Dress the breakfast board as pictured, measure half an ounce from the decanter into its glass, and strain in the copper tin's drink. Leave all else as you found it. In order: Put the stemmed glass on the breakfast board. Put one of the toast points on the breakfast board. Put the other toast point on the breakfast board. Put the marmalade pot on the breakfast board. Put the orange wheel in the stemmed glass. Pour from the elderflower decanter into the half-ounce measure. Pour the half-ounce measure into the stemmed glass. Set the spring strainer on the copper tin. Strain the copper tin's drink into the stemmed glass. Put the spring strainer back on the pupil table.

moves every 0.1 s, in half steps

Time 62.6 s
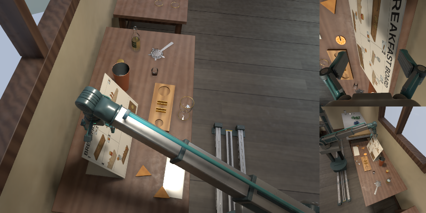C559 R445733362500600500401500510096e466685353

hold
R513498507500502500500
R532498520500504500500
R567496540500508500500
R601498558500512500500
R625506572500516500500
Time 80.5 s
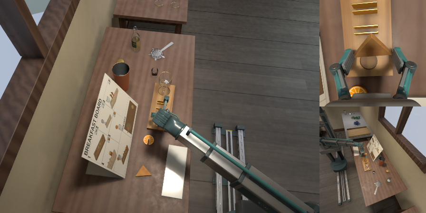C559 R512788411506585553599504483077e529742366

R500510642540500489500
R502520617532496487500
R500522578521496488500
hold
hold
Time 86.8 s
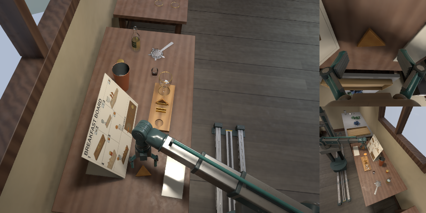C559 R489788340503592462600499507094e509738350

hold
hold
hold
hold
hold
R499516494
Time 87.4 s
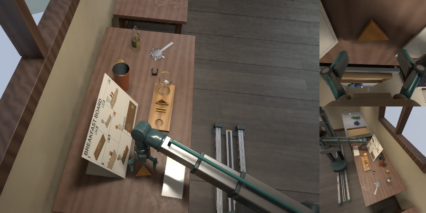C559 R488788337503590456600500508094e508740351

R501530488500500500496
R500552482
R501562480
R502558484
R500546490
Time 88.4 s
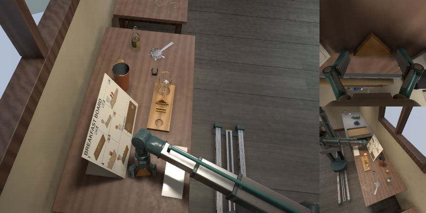C559 R489800334503590456600500508090e509750347

hold
R500500500
R500500500500500500500
hold
hold
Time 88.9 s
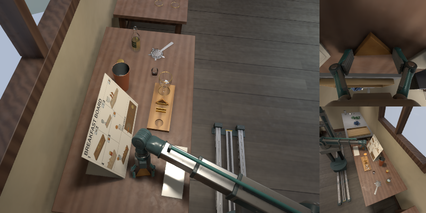C559 R489800334503590456600500507077e509750347

hold
R498502500500500500495
hold
hold
R500502500
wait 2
R500488500
R501474502502500500500
R505458522510504500500
R513450548522508501500
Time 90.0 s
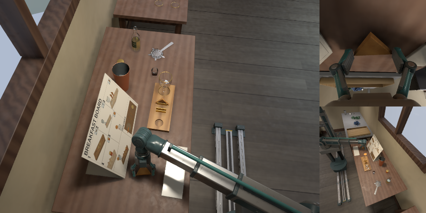C559 R489796336503591458600500506077e509747347

R522458589538514503500
R531470622554520504500
R538482646563520502500
R542488657567520501500
R541494661570516498500
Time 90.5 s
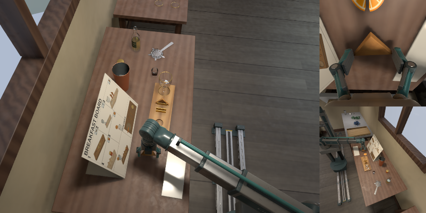C559 R495792360498600492600502494077e517738351

R542496664569514495500
R542498664569512495500
R540498663569512493500
R540498663569510493500
R540498663568510491500
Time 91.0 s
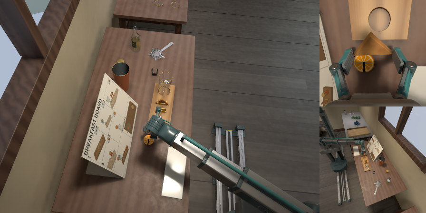C559 R503791391502593536599503487077e522740356

R543498662566506491500
R540496657562504488500
R534496635554502488500
R527496605542500489500
R516498565527500492500
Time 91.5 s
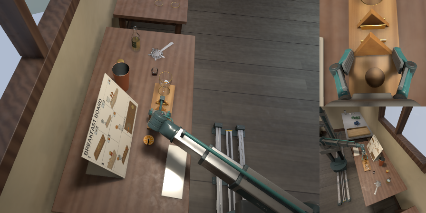C559 R509791416509576564599501485077e524748364

R508498535
hold
hold
hold
hold
R502504500
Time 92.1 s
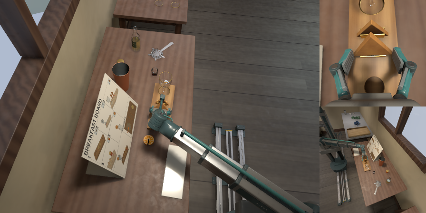C559 R510790420510572569599500485077e524750366

R501508502501500502500
R501510502
R500510502
R500508500500500500500
R500506500
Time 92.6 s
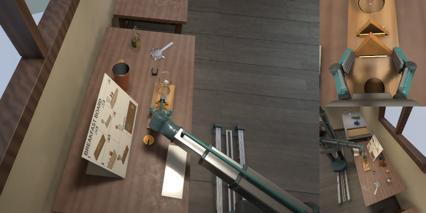C559 R510792420510571569599501485077e525752366

R500504502
R501502504
R501502504507500497500
R501502502515500497500
R500504500523500497500
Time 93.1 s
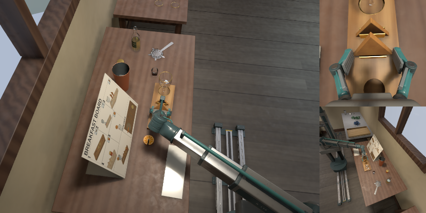C559 R510792420511568572599500485077e524753365

R500506500528500496500
R500508498532500495500
R500508498532500495500
R499508498534500496500
R499508498532500495500
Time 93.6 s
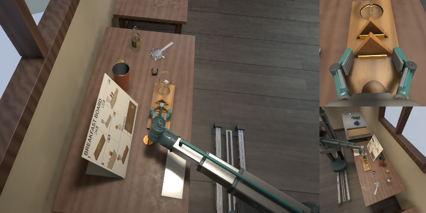C559 R510794420512552585599501485077e524762359

R498504500526500496500
hold
hold
hold
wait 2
R500500500500500500513
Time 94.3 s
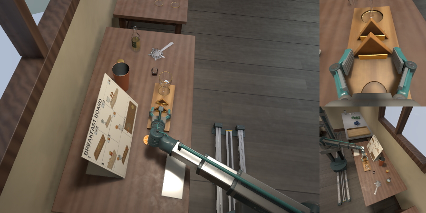C559 R510794420513544589599501485077e523767356

hold
hold
hold
hold
hold
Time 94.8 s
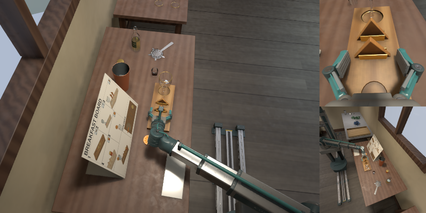C559 R510794420513544589599501485090e523767356

hold
hold
hold
R501484496
R500466492
R498444481
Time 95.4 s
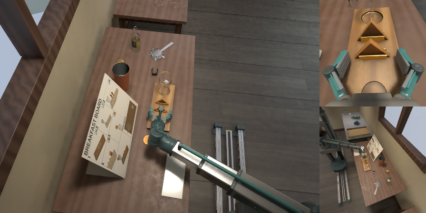C559 R510792420513544589599501485090e524766356

R496432472
R496436472
R495446476
R497466485
R498482491
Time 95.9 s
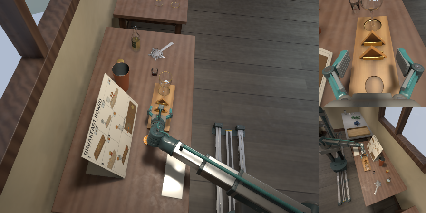C559 R509781415513544589599501485090e523756352

hold
hold
hold
hold
R500494500e502494500
R500484500e500484498
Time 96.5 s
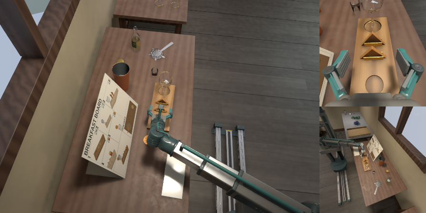C559 R509780415513544589599501485090e523755351

R500468500e502468500
R500452500e502452500
R500438500e502438500
R500426500e502428500
R500432500e502432500
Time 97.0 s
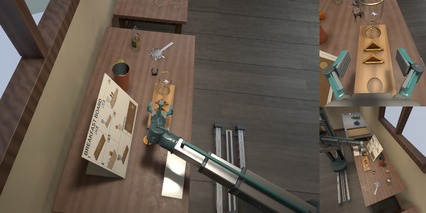C559 R509770415513544589599501485090e523746351

R500434500e502434500
R500438500e502438500
R500438500e502438500
R500438500e502438500
R500436500e502436500
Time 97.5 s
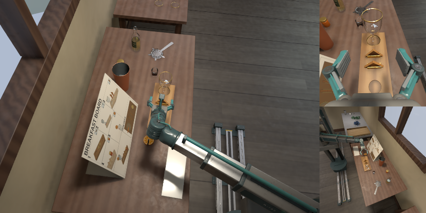C559 R509757415513544589599501485090e523734351

R500438500e502438500
R500438500e502438500
R500440500e502440500
R500440500e502440500
R500440500e502440500
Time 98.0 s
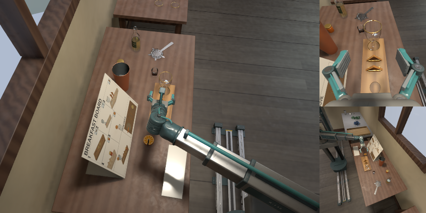C559 R509746415513544589599501485090e523722351

R500444500e502442500
R500452500e502450500
R500464500
hold
hold
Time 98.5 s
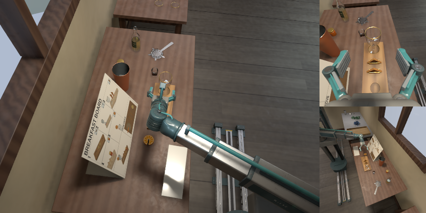C559 R509738415513544589599501485090e523713351

hold
hold
hold
hold
B501500500
B506500500
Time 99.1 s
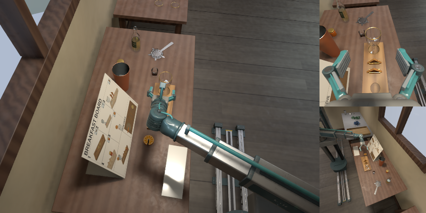C559 R509738415513544589599501485090e523713351

B516500500
B528500500
B539500500
B548500500
B556500500
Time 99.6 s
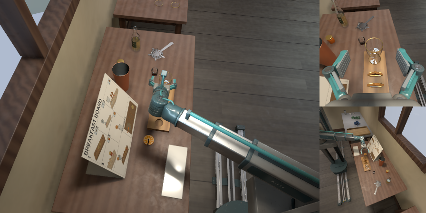C559 R511737433513544589599501485090e525713367

B562500501
B566500501
B568500500
B568500500
B567500500
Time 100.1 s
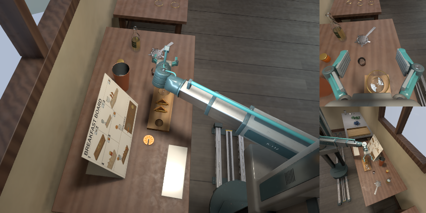C559 R514738465513544589599501485090e528713401

B564499501
B558499500
B551500500
B543500500
B534500501
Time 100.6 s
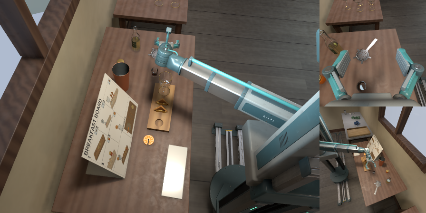C559 R517738494513544589599501485090e531713430

B523500500
B512500500
hold
hold
hold
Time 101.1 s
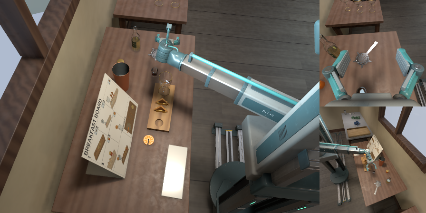C559 R518737500513544589599501485090e532713437

hold
R496502501498500500500
R477514501489500502500
R452530503479500503480
R416554507462498506500
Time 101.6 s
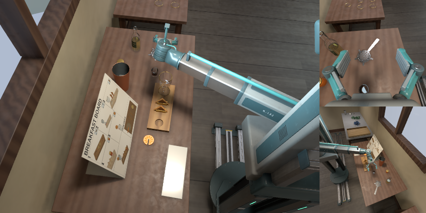C559 R514740500512549586599501485088e529712438

R385574508447498506500
R362588509437496508500
R352592509430496508500
R348594510428496508500
R348592508428496510500
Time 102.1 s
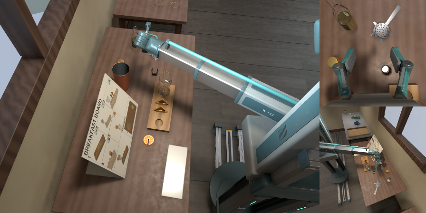C559 R491755502509578563599500487070e507711453

R348594508428496510500
R348592508428498510500
R348592508428498510500
R352588509432498509500
R375574508440496509500
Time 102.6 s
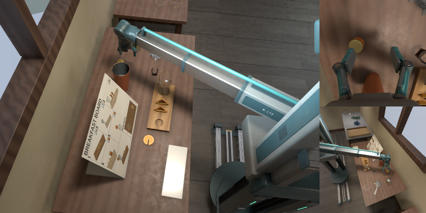C559 R459775504502599517599499489070e481717478

R404556507455498506500
R442536503470498505500
hold
hold
hold
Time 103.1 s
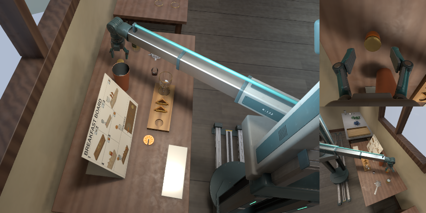C559 R449781504500600500600500490070e470723490

R498500500500500500500
hold
R500502500
R500514500
R500530498500500500488
R499548498
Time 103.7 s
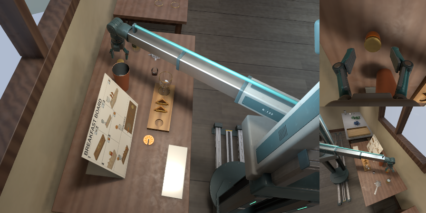C559 R449782504500600500600500490070e470724490

R499560498
R499562498
R500558500
R500544500
R500534500
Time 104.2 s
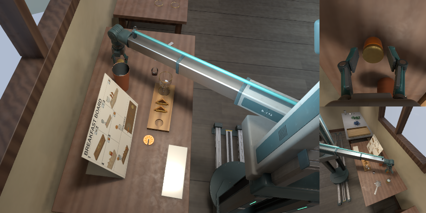C559 R449793504500600500600500490058e469734490

hold
hold
hold
R500500500500500500478
hold
hold
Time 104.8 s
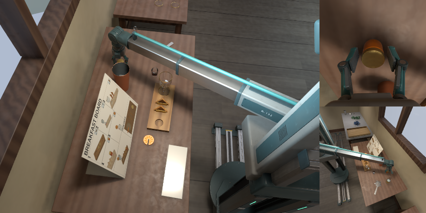C559 R449795504500600500600500490058e469736490

hold
hold
hold
hold
R500500500500500500494
hold
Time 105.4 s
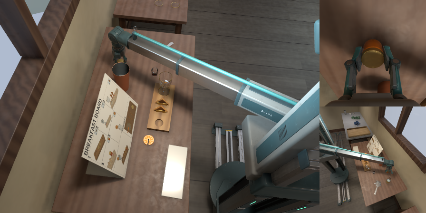C559 R449795504500600500600500490040e469736490

hold
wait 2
R500488500
R502474499
R508452492
R521438480
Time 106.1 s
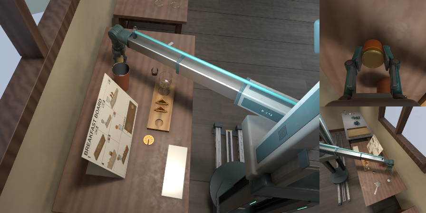C559 R449792503500600500600500490040e470733489

R545438457
R571444434
R592450414
R602456405
R604460399
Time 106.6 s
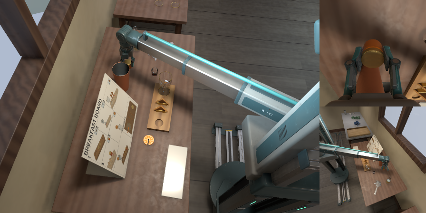C559 R462782492500600500600500490040e483724478

R600464396
R591470392
R584478386
R573488379
R566498374
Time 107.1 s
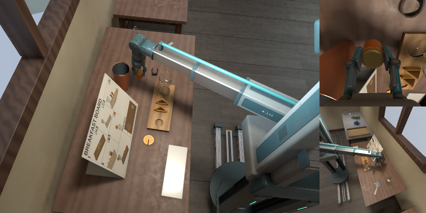C559 R481776468500600500600500490040e501719457

R555508369
R546516363
R539522359
R535524356
R533526356
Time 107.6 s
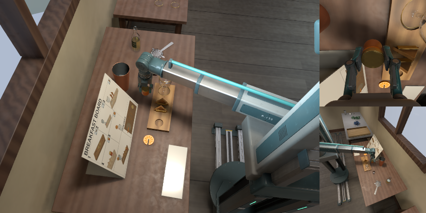C559 R489780442500600500600500490040e511721433

R534528354
R539528357
R547528361
R563528371
R576528384
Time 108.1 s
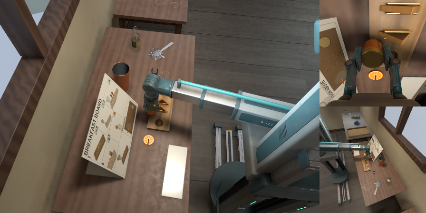C559 R497785417500600500600500490040e520726409

R575526407
R561520432
R538512460
R519506480
R508502492
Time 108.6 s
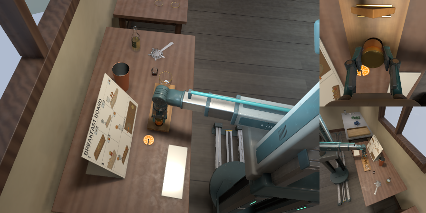C559 R508788404500600500600500490040e531729397

hold
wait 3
R500500500
R500504500
R500508500
R500512500
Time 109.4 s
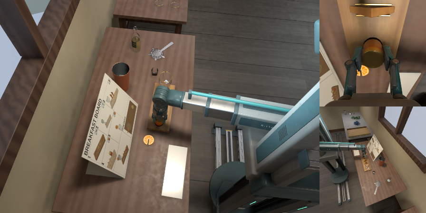C559 R508789404500600500600500490040e532729397

R500514500
R500516500
R500516500
R500514500
R500510500
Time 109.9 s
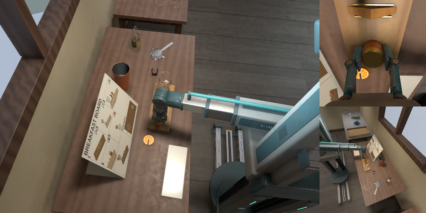C559 R508792404500600500600500490040e531732397

hold
hold
R500502500502500500518
hold
hold
hold
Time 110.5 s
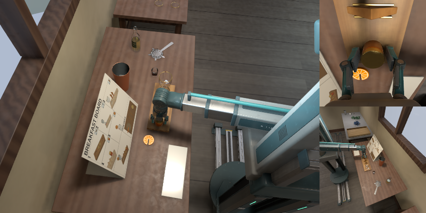C559 R508793404500600501600500490058e532732397

hold
hold
R500486500
R499470498
R494450490498500500500
R487438478494502501520
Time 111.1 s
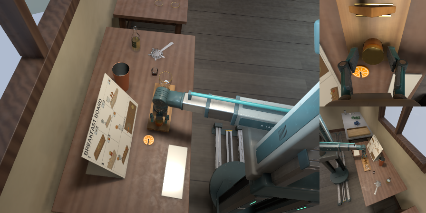C559 R507789404500600501600500490058e531729396

R463454446487504501500
R440482414483508502500
R431512406481508502500
R438530414484508500500
R457528445487506501500
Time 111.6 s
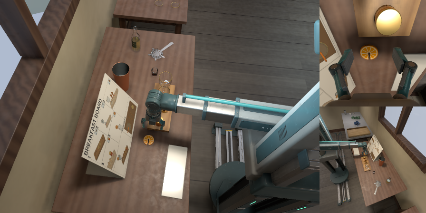C559 R498786390499600491599500486078e523727390

hold
R491506488
hold
hold
hold
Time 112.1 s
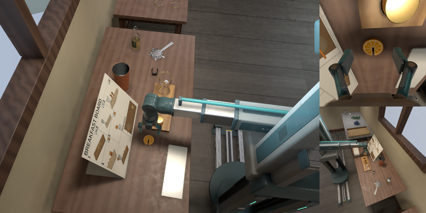C559 R495788386498599488599500484078e521729388

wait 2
R499514494
R498530489500500500490
R496552483
R496562481
R498558483
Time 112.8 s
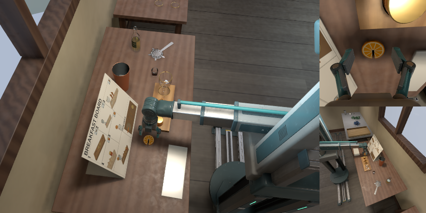C559 R495794384498599488599500484070e520734386

R498546489
R499528496
hold
hold
hold
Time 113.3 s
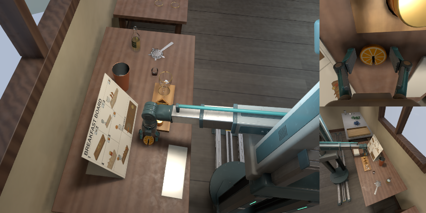C559 R495800383498599488599500485068e520739385

R500500500500500500483
hold
hold
hold
hold
R500502500
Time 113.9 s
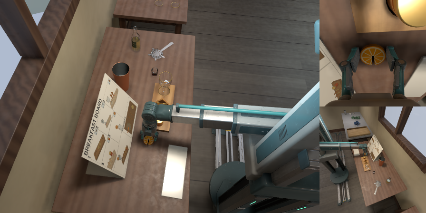C559 R495800383498599488599500485054e520739385

hold
hold
R500488500500500500496
R501472502498502500500
R505450513496512501500
R510436527489526504500
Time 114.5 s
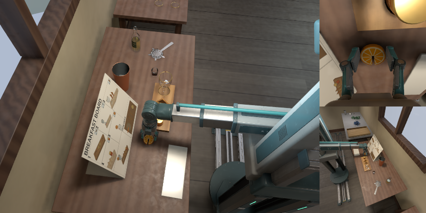C559 R495797383498599487599500483053e520736386

R516432547482544508500
R522434565475558511500
R527436578471570512500
R528438582469574511500
R530438585468578513500
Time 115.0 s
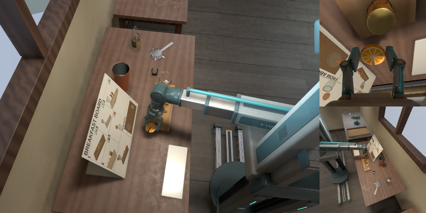C559 R499784395485596475586500448053e531727401

R530438585468578513500
R529438587468578513500
R529440587468578513500
R528440584467576511500
R527444580465574510500
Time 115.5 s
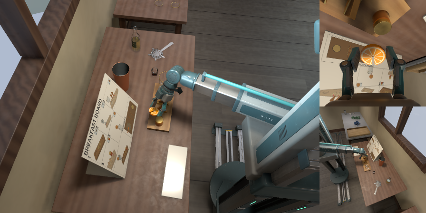C559 R504773410465588469553492416053e548721417

R524448573459572507500
R522456567455568506500
R519460560452564503500
R516466553448562502500
R514472546442558501500
